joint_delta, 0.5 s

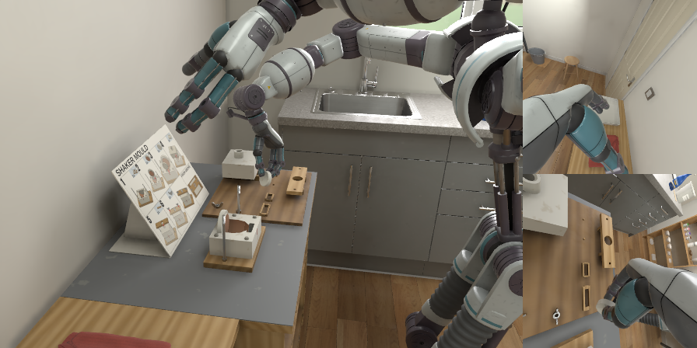R joints 105 48 -112 97 -72 85 -11, 607 -229 154, -2 52 -86, -66 -65 -38, 8, tips 22 42 153, 30 71 154, 6 70 155. L joints 13 119 13 124 -106 80 -12, 600 499 607, 78 -4 -63, 19 -94 29, 119, tips 21 14 152, 30 -130 154, 6 -130 154. Torso joints 541. Base. Camera 345 1180 787, 18 -90 -41, -98 -20 1

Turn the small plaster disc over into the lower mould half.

R541437466606306487450492t502518494i500489496m500492497 L504499500500500501498500 B500500500
